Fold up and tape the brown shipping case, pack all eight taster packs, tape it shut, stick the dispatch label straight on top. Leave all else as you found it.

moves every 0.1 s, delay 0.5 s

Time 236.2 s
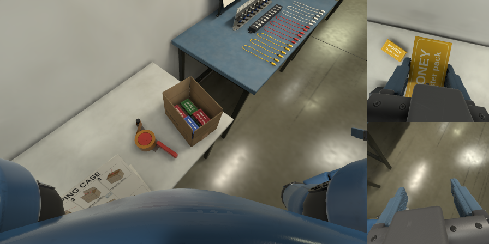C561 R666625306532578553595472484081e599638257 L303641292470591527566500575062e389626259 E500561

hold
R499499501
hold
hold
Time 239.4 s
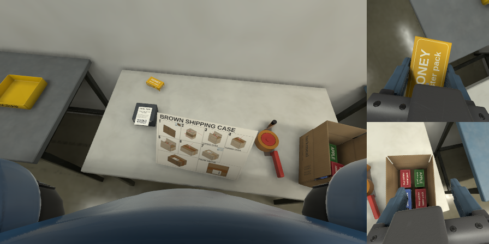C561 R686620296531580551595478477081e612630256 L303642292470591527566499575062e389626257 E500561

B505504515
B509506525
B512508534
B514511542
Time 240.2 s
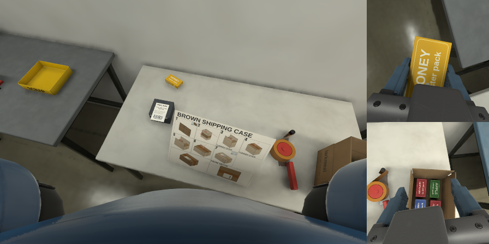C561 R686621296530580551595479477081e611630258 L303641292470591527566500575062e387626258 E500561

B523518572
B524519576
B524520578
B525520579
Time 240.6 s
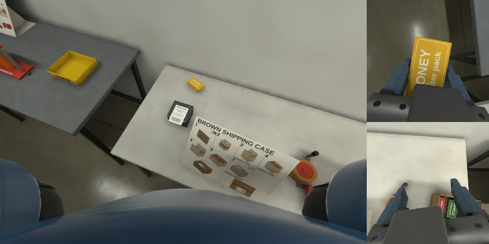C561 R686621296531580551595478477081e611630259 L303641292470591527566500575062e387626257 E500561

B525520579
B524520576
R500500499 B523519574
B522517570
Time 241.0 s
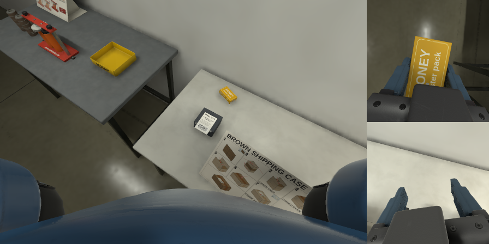C561 R686621296531580551595479477081e610630259 L303641292470591527566500575062e387626256 E500561

B520516566
B519515560
B517513553
B515511545
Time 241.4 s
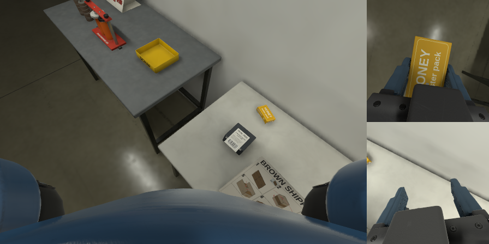C561 R686621296531580551595478477081e611630259 L303641292470591527566500575062e387625256 E500561

B512509537
B509507529
B506504520
B504502510
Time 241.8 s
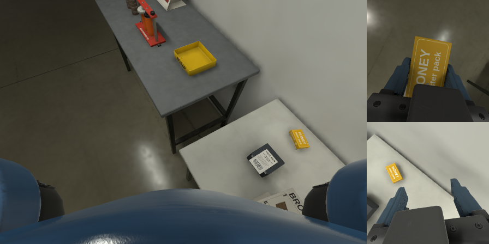C561 R686621296531580551595478477081e612630258 L303641292470591527566500575062e388625257 E500561

hold
hold
hold
hold
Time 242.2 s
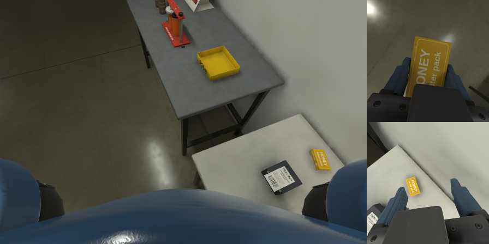C561 R686621296531580551595478477081e613630255 L303642292470592527566500575062e389625258 E500561

hold
R498522505498499502500
R496545511497497505500
R496553513497496506500
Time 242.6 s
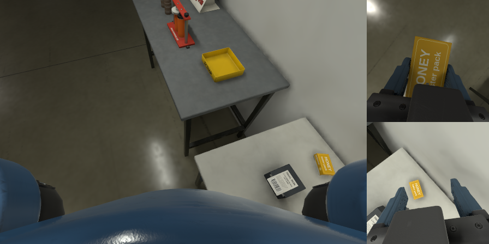C561 R686621296531580551595478477081e612630255 L303641292470591527566500575062e389626259 E500561

R496552512497497506500
R496551510496497506500
R496551509496497505500
R496551507497497505500
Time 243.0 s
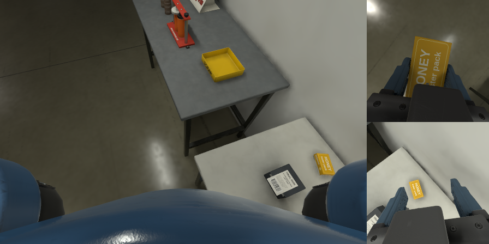C561 R686628298528582550596480479081e609632255 L303642292470591527566500575062e389626259 E500561

R496552505497497506500
R498552503496497506500
R499552500496497505500
R499552499498498504500
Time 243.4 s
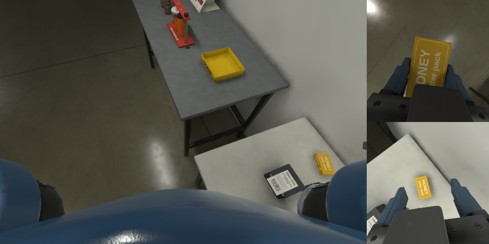C561 R684651303517587547598489485081e604635257 L303641292470591527566500575062e389626259 E500561

R499548499499499502500
R500529499
R500508499499500500500
hold
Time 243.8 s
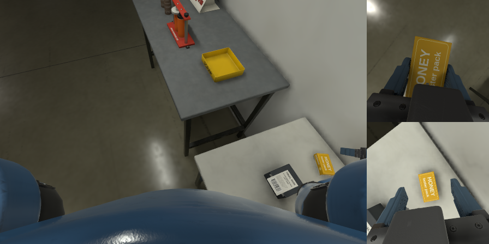C561 R683675305507590542599497490081e603636257 L303641292470591527566500575062e389626259 E500561

hold
hold
hold
hold
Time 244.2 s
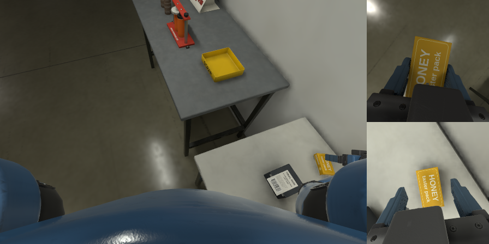C561 R682692305503591541600500492081e604635258 L303641292470591527566500575062e389626259 E500561

L500499499
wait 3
R499518499
R498536497
R499541497
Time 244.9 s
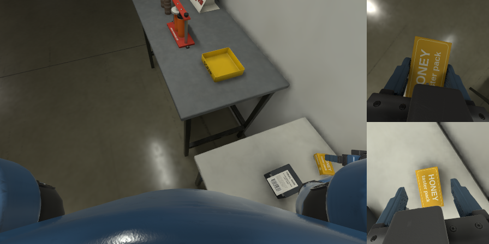C561 R682691305503591540600500492081e604635258 L303641292470591527566500575062e389626259 E500561

R500538499
R500530500
R500519500
R500509500
hold
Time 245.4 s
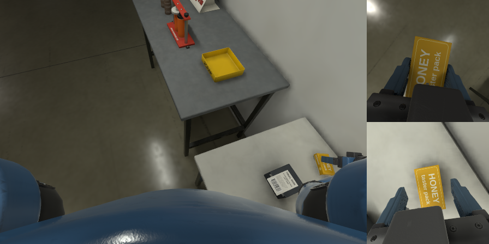C561 R681702304503591540600500492081e605635258 L303641292470591527566500575062e389625259 E500561

hold
R500499499500500500465
hold
R500500500
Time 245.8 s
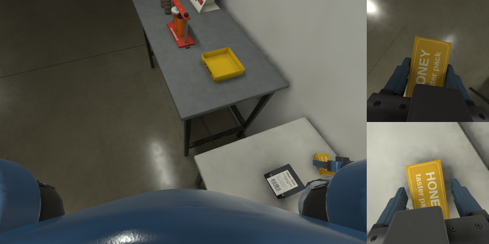C561 R681713304503591540600500492081e607633258 L303641292470591527566500575062e389626259 E500561

hold
hold
hold
hold
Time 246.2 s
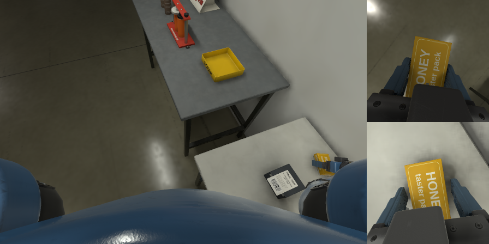C561 R681713304503591540600500492081e607633258 L303641292470591527566500575062e389626259 E500561

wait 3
R500499500
R500493500
R500485500
R500474500
R498466502
R485468512500499500500
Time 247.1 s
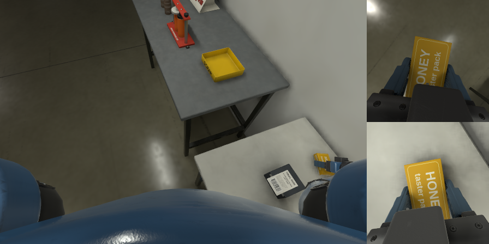C561 R681713304503591540600500492062e607633258 L303641292470591527566500575062e389626259 E500561

R469475524500497500500
R463478530500496500500
R463478530501497501500 L500500500
R462478529501497501500
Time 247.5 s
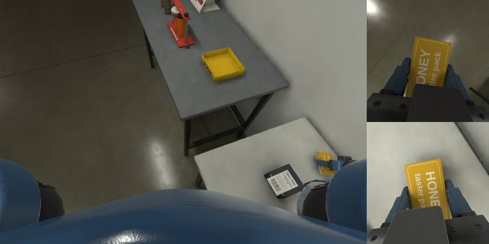C561 R681705304504591540600500492062e603636258 L303641291470591527566500575062e389626259 E500561

R462478528500496500500
R462479527500497500500
R460480527501497501500
R458481525501496501500
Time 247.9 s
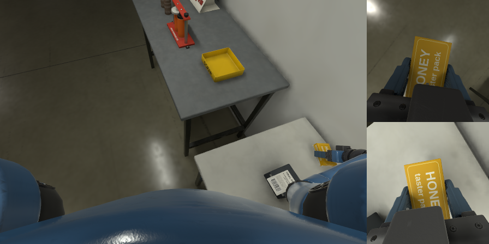C561 R668693314502592540600499495062e592641259 L303641291470591527566500575062e389626259 E500561

R457481524
R456482523500497500500
R456484521500496500500
R456484520500496501500
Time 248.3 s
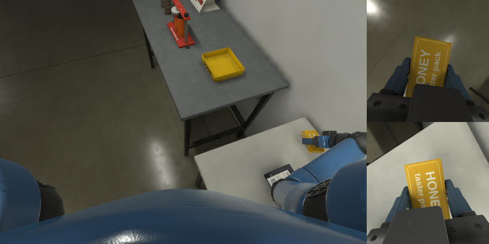C561 R651684327501592540600499500062e583644261 L303641291470591527566500575062e389626259 E500561

R455484520500497501500
R455484521501497501500
R456484521501497501500
R455484521500497500500
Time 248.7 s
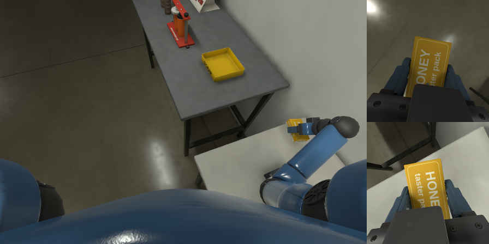C561 R632675337499592540600499505062e576646262 L303641291470591527566500575062e389626258 E500561

R455484521500497500500
R456483520500496501500
R456483520500496501500
R455484520500497500500
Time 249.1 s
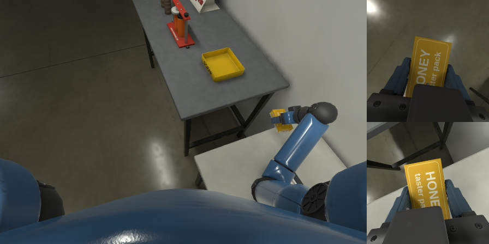C561 R609667348496591541600500510062e570646263 L303641291470591527566500575062e389626258 E500561

R454485519501497500500
R454485518501497501500
R454486517500497501500
R453486516500497500500
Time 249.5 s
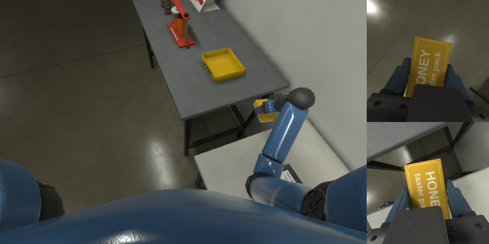C561 R591661356495592540599500514062e567646268 L303641291470591527566500575062e389626258 E500561

R452487515500497500500
R452488515500496501500
R453487515500496501500
R453487515500497500500
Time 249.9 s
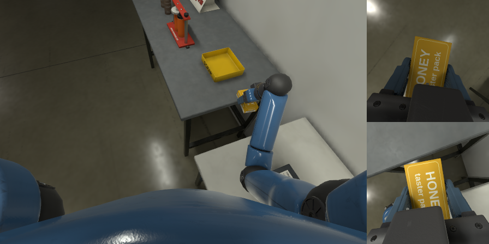C561 R570655364493591540598500518062e562644275 L303641291470591527566500575062e389626258 E500561

R452487515501497500500
R452487515501497501500
R453487515500497501500
R453487515500497500500
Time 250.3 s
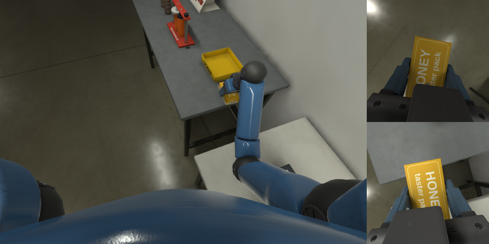C561 R549649371491592539597500523062e555640284 L303641291470591527566500575062e389626258 E500561

R452487515500497500500
R452487515500497500500
R456487514501497501500
R474492508501498501500
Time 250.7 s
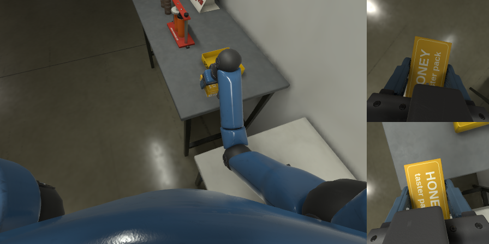C561 R527644378489591539596500527062e546635292 L303641291470591527566500575062e389626258 E500561

R492497502
hold
hold
hold
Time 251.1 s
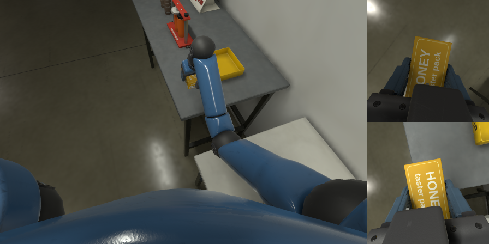C561 R506639385488592538595500532062e535626300 L303641291470591527566500575062e389626258 E500561

hold
B499499498
B495497491
B490494480
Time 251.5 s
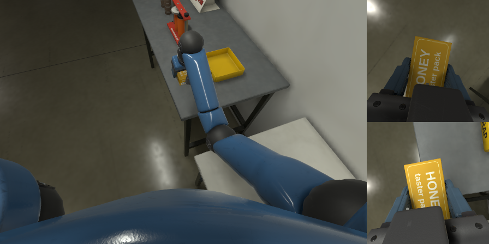C561 R501637387486591538594500533062e534626301 L303641291470591527566500575062e389626258 E500561

B484491470
B479488461
B474485452
B470484444
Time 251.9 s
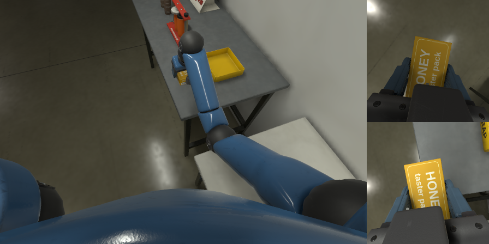C561 R502638386487591538594500533062e535626300 L304642291470592527566500575062e390626258 E500561

B466482437
B463481431
B461480428
B460479424
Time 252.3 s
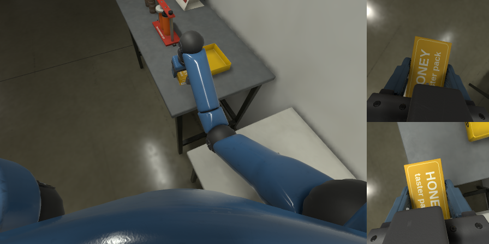C561 R501638387487591538594500533062e537626298 L303642291470592527566500575062e391625259 E500561

B459478423
B459479423
B459479424
B461480427
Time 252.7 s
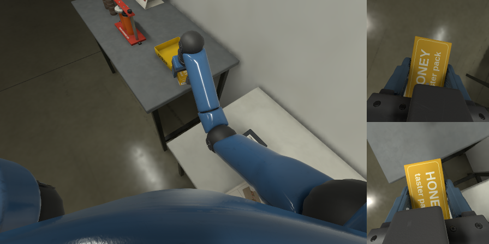C561 R501638387486591538594500533062e538626297 L303642291470592527566500575062e392626259 E500561

B463480431
B466482436
B470484443
B474486451
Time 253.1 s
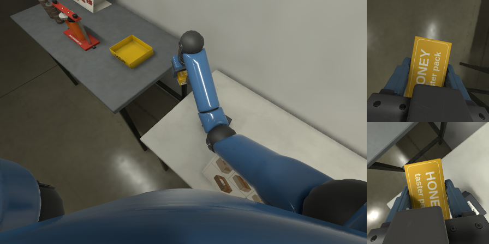C561 R501638387486591538594500533062e537626297 L303641291470591527566500575062e391626259 E500561

B479488459
B484490468
B489493478
B494497488
